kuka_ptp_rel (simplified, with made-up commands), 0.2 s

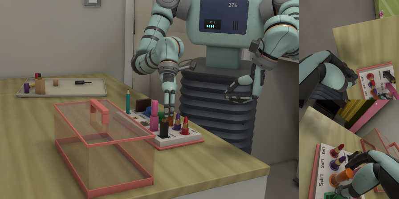R joints 41 14 -27 93 44 -97 58, 551 -62 869, -1 3 -100, 97 22 0, 45, tips 13 12 105, 19 67 105, 6 73 105. L joints 68 23 -15 48 102 -124 147, 622 116 957, -10 -88 -47, -4 -47 88, 0, tips 10 -34 103, 18 -38 104, 3 -42 105. Torso joints 263. Base. Camera 1553 234 1195, -91 -33 -27, -35 94 4

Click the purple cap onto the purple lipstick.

R: GRIP(42.3)
R: SET_middle({middle_x 0.3, middle_y -2.8, middle_z 0.4})
L: PTP_REL {A1 0.03, A2 -0.01, A3 0.00, A4 -0.07, A5 -0.03, A6 0.03, A7 -0.05}
